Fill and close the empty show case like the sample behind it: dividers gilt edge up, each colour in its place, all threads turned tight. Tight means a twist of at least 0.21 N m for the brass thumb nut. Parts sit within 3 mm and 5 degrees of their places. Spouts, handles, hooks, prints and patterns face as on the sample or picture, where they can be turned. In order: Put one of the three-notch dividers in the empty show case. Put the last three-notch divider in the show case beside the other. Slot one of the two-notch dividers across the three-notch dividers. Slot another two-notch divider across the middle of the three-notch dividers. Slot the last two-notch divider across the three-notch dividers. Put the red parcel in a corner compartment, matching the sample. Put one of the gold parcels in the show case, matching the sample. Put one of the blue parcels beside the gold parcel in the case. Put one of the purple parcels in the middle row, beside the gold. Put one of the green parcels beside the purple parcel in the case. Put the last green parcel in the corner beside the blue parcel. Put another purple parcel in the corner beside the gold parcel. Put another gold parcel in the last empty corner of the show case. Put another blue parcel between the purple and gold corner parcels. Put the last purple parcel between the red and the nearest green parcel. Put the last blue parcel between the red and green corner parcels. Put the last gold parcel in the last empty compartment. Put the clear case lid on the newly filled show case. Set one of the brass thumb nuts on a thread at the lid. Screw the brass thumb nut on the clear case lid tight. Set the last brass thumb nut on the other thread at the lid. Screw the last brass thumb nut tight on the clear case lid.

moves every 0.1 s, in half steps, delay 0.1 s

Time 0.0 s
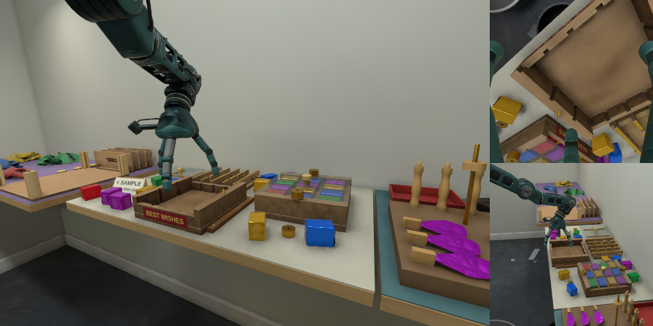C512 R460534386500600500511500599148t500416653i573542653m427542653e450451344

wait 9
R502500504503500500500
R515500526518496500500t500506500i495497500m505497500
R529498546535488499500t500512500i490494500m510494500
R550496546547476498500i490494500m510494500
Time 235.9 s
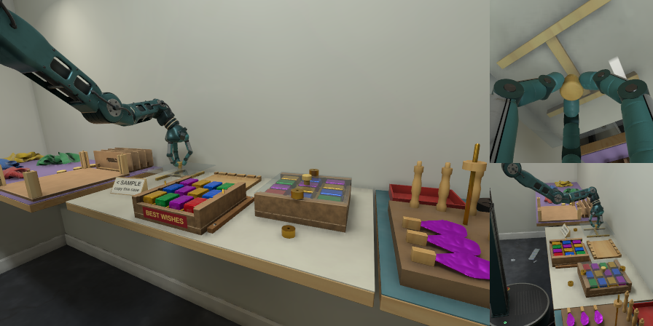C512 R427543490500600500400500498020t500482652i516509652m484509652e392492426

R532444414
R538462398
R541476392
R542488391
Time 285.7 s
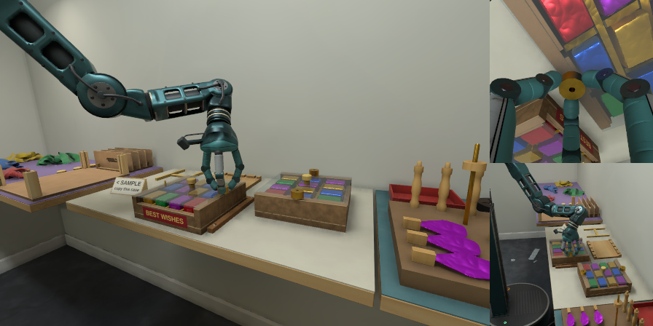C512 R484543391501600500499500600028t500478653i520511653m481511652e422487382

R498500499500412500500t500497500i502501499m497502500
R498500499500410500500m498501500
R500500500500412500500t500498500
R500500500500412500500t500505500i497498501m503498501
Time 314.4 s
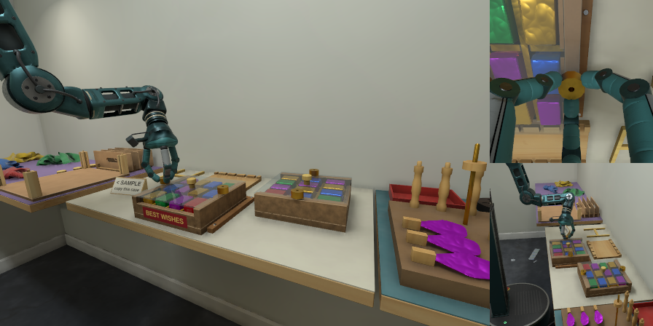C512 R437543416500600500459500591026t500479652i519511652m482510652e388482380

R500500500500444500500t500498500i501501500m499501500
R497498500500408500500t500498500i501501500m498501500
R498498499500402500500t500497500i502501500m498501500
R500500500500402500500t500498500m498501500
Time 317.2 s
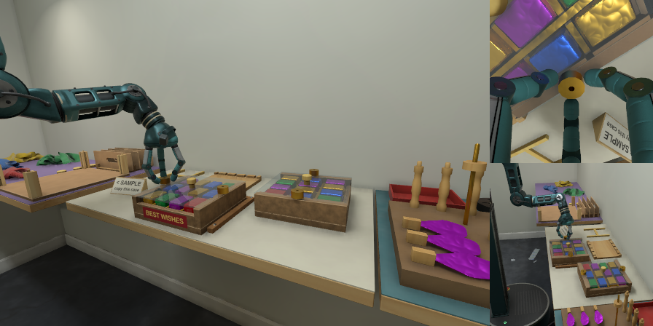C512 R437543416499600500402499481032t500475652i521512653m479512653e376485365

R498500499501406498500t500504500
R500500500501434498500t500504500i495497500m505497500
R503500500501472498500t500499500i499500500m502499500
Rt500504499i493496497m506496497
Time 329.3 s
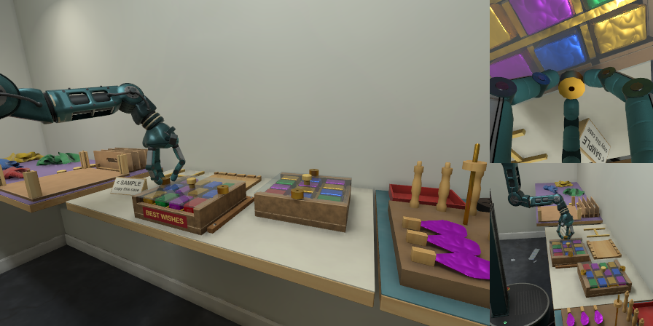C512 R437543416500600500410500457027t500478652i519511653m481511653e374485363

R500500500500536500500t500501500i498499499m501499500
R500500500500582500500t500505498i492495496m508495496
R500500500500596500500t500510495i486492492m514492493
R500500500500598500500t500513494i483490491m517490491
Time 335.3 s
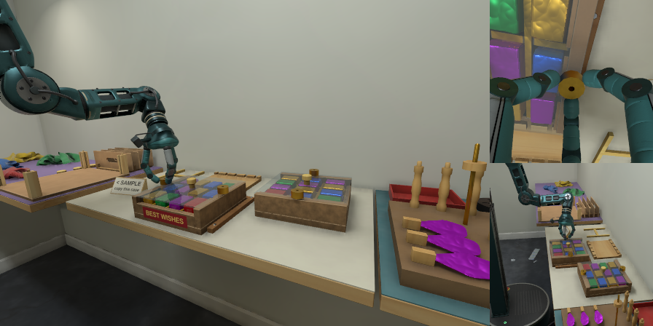C512 R437543416500600500421500561030t500476653i520512652m480511652e382484373

R500500500500402500500m498501500
R500500500500402500500i501501500
R498500499501402498500t500504500i497498501m503498500
R500500497501404498500t500505500i497498501
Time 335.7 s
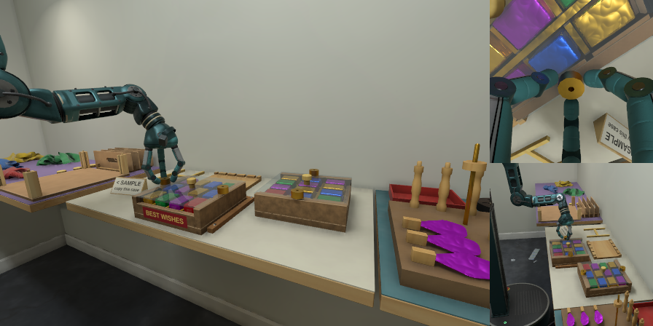C512 R437543416499600499400499492033t500475653i521512652m478512652e376485364

R501500498501414498500t500505500i496498500
R503500500501450498500t500500499i495497500m504497500
Rt500502499i497499499m502499499
R500500500t500507497i492495496m509495496
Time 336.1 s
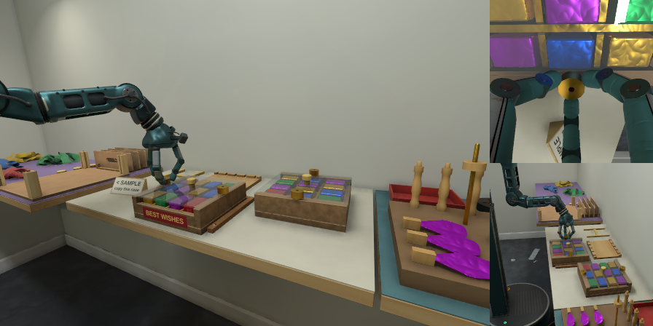C512 R437543416500600500416500446027t500478652i518511653m481511653e373485362

Rt500512495i486492492m514492492
Rt500513494i483490490m517490490
Rm516491491
R500498500500524500500t500512495
R500500500499562502500
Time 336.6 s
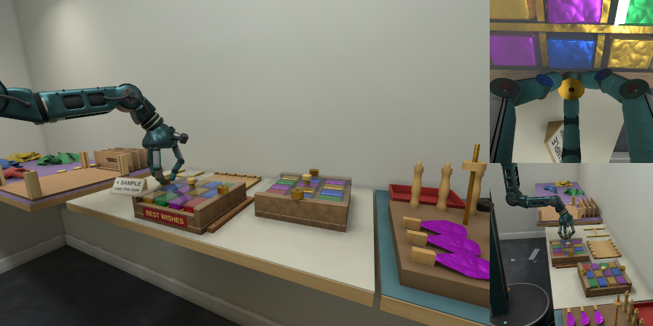C512 R437543416500600500415500448023t500480652i517510652m483510652e373485362

R500500500499586502500
R500498500500596500500
R500498500500598500500
R500500500500600500500
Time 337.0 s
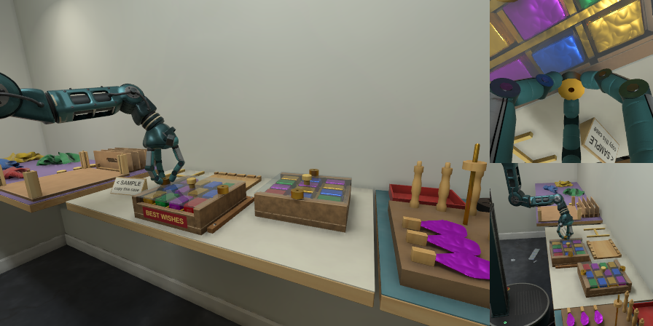C512 R437543416499600500402499517023t500480652i517510652m482510652e378485368

R499500502500600500500
R499498502500598500500
R500498500500596500500t500506497i492495496m508495496
R500500500499598502500t500501500i500500501m501500500
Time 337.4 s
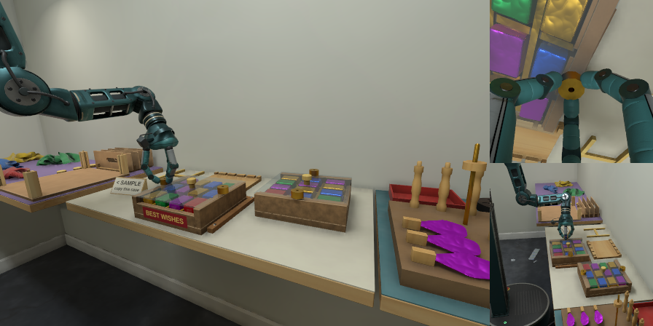C512 R437543416500600501432500573023t500480652i517510652m483510652e385483377

R500498500499556502500t500499500i501500500m499500500
R500498500499478502500t500499500i501501500m499501500
R500500500500420500500t500498499i501501499m498501499
R500500500500402500500t500498499i502501499
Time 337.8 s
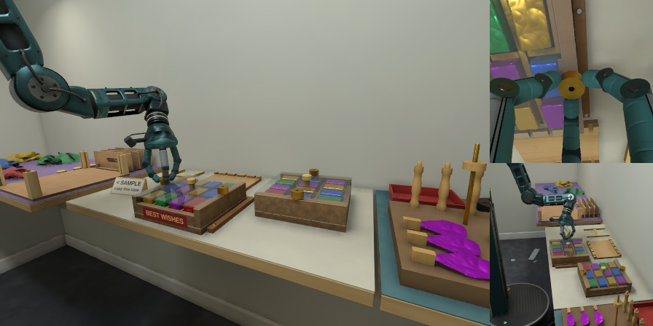C512 R437543416499600500444500583028t500478652i520511653m481511652e386483377

R498500499500402500500t500498500m498501500
R500500500501402498500i502501500
R500500500501402498500m498501501
R498500499500402500500t500499500
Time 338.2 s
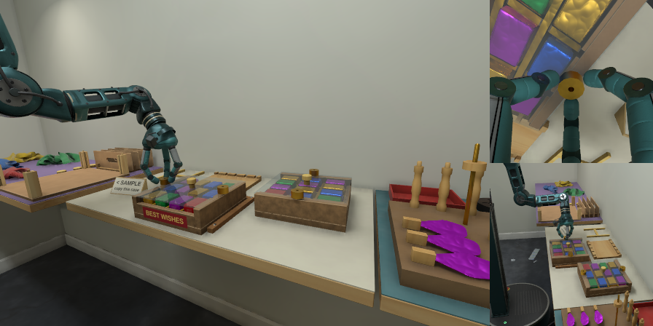C512 R437543416500600500403500523032t500476652i521512652m479512652e378485368

R498500499500402500500t500504500i497498500m504498500
R501500498500404500500
R501500498501442498500i496498500
R501500498501516498500t500498500i496498500m504498500
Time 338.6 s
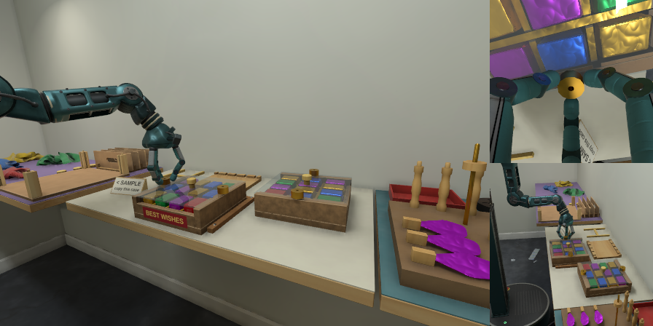C512 R437543416500600500411500454027t500478652i519511652m481511653e374485362

R498500499500572500500t500501499i498499499m503498499
R500500500500594500500t500507497i493496496m509495496
R502500501500598500500t500513495i487493493m514492492
R502500501500598500500t500514494i485491492m516491491
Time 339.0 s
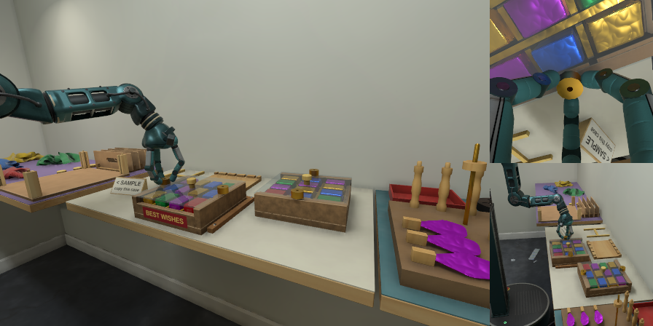C512 R437543416500600500400500505025t500478652i518510652m482510652e378485367

R502500501500598500500t500513495i486492493
R502498501500598500500
R502498501499598502500t500507497i492495496m509494495
R502500501499600502500t500501499i499499499m502499499
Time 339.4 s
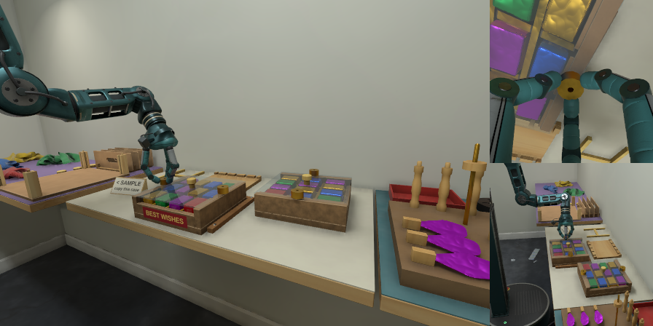C512 R437544416500600501436499577024t500479652i517510651m483510652e385483377

R503498500500568500500t500499500i501500500m499500500
R501498498500492500500t500499500i501501500m499501500
R500500500499430502500t500498500i501501500m498501500
R498500499500406500500t500498500
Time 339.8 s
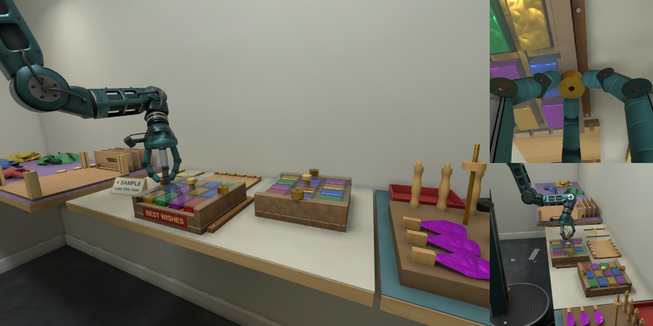C512 R437543416500600500446500584028t500477652i520511652m481511652e386483378

R498500499500402500500
R500500500500400500500i500500499
R500500500502400501500
R500500500502402501500i501501500m498501500
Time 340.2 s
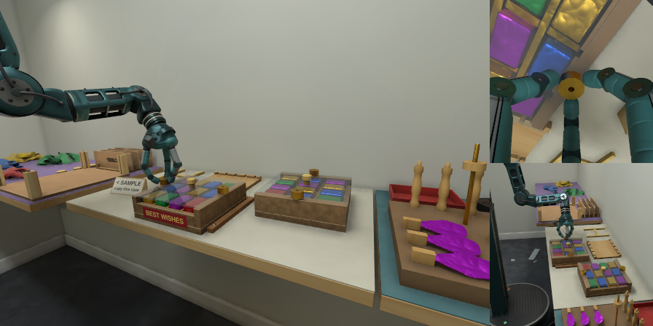C512 R437543416499600500404499526030t500476652i520512652m480512652e379485368

R498500499501404498500t500503500i498499501m503498500
R498500499501404498500t500504500m504498500
R501500498501418498500
R503500500501452498500t500499500i501500500m504498500
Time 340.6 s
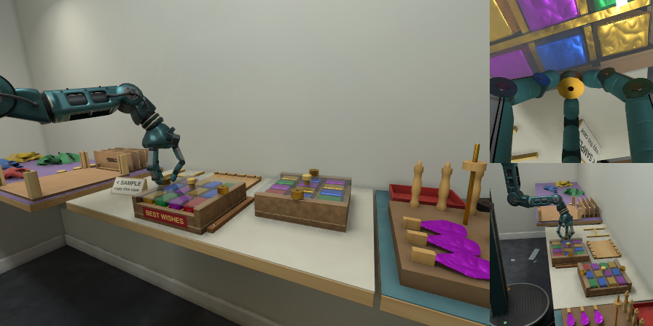C512 R437543416499600500410499457027t500478652i520511653m482511653e374485362

Rt500502499i495497498m505497498
Rt500507497i490494495m510494495
Rt500509496i488493494m512493493
Rt500507497m511494494
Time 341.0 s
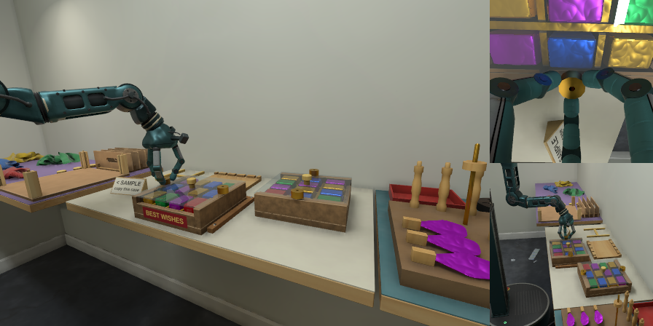C512 R437543416500600500416500445024t500479651i518511652m483510652e373485362

R501498498500502500500i489494495
R501500498500528500500m510494495
R500500500500564500500
R498500499500588500500t500507497m511494494
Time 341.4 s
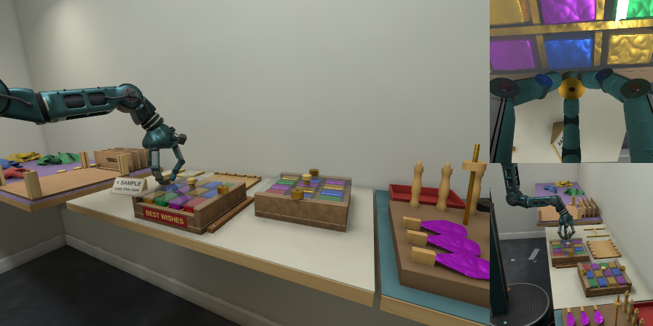C512 R437544416500600500406500466024t500479651i518510652m483510652e374485363

R500500500500598500500i489494495m512493494
R500500500499598502500t500509496i488493494m513493493
R500498500497598500500i487493494
R500498500498600499500
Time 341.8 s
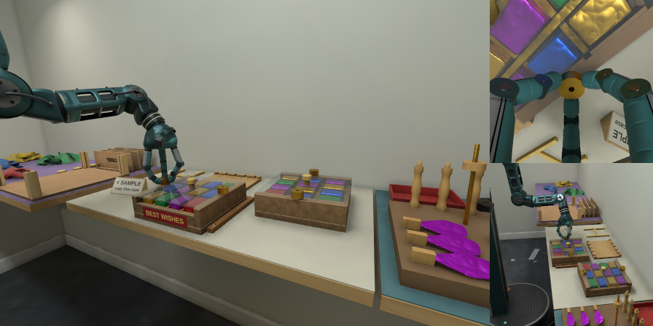C512 R437544416500600500407500537024t500480651i518510652m483510652e380485370

R500500500500600500500t500508497i488493494
R500498500500598500500t500504499i494497498m506497498
R500498500500598500500t500499500i499500500m500500501
R500500500499548502500i501501500m499500500
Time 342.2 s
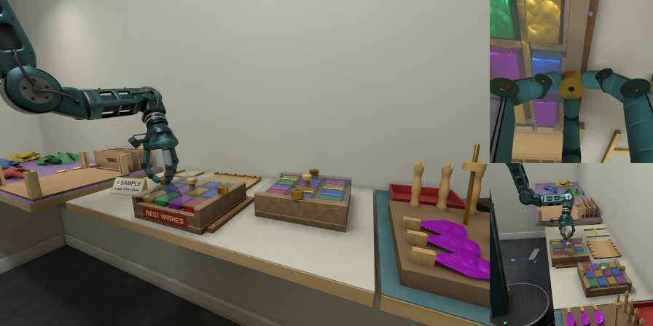C512 R437543416501600501456500590026t500478652i519511652m482510653e388482380

R498500499499470502500t500499499m499501499
R498500499500418500500t500499499i501501499m498501499
R498500499500402500500
R498500499500402500500
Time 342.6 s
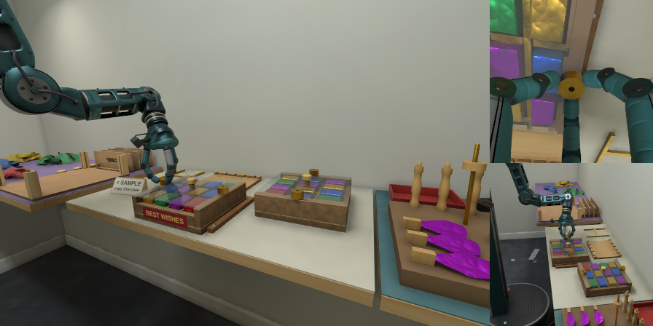C512 R437544416500600500422500563029t500477651i520512652m480511652e383484375

R500500500500402500500
R500500500500400500500t500501500
R500500500502402501500t500497502i502501501m499500501
R501500498503404500500t500501502i498499501m503498501
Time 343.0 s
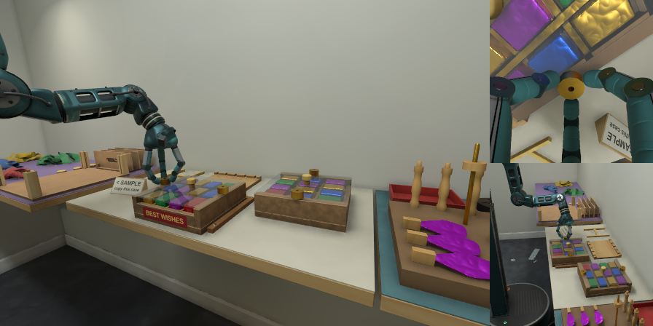C512 R437544416499600499400499494030t500476651i521512652m480512652e377485366

R500500497501404498500t500502501
R501498498500448497500t500505500i496498500m505497500
R501498498501522498500t500506500i496498500m501499500
R500500500500576500500t500502499i498499499m504498498
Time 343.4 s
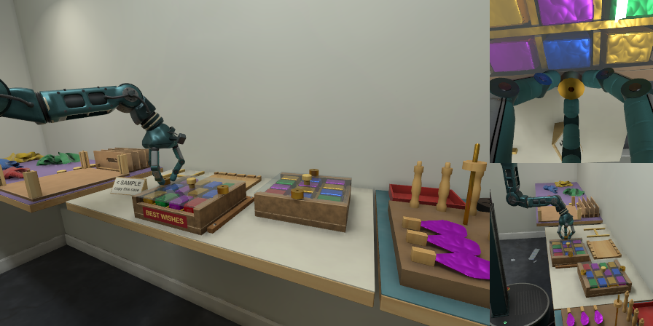C512 R437543416500600500407500463027t500478653i519511653m481511654e374485363

R500502500500596500500t500505497i493496497m509495495
R500502500500598500500t500509495i489494494m514492493
R500500500500598500500t500508497i491495496m511493495
R502498501500598500500t500508497
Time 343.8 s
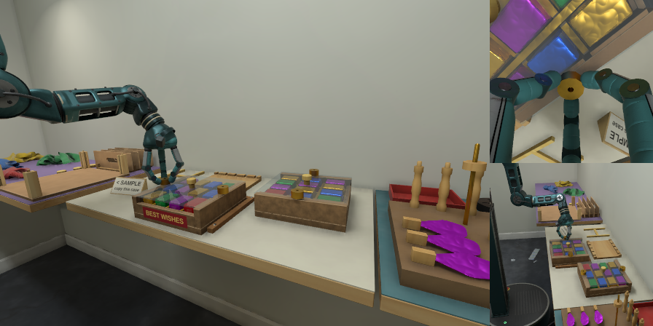C512 R437544416500600501409500542024t500478652i517510652m483510653e379485370

R502498501499600502500t500508497i492495496
R501500498499600502500t500505498i495497498m506496497
R500500500499598502500t500501500i499499500m501500500
R500500500497566500500t500499500i501500500m499500500
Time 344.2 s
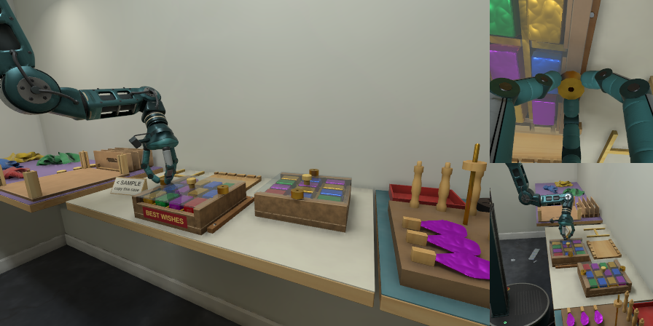C512 R437543416500600500458500591027t500478653i519511653m482510653e388482379

R501500498497498500500t500499500m499501500
R500500500500442500500t500498499i501501499m498501499
R498500499502422501500t500497499i501501499
R498498499500420500500t500505500i499500500m501499500
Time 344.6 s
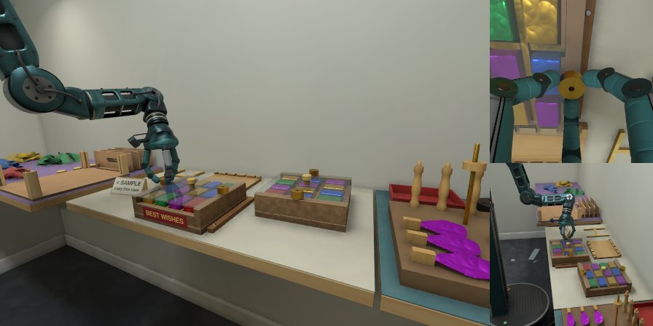C512 R437544416499600500427500568030t500475652i520512652m480511652e385483377

R500500500500420500500t500504500i501500500m500500501
R500500500501436498500m499500500
R500500500501466498500t500501499i498499499m504498498
Rt500505498i492496497m509495496
